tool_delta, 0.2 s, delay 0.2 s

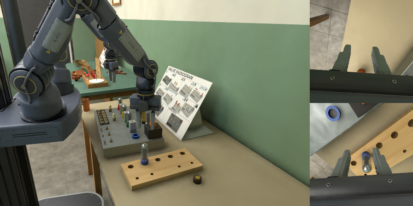R -32 391 788, 0 100 1, 98 0 -17, 41. L -270 376 1408, 0 100 0, 58 0 -81, 39. Base. Camera 538, 0 35 94, 100 -1 0

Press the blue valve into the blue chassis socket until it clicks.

R433509514500500512500 L500500500 B500500500
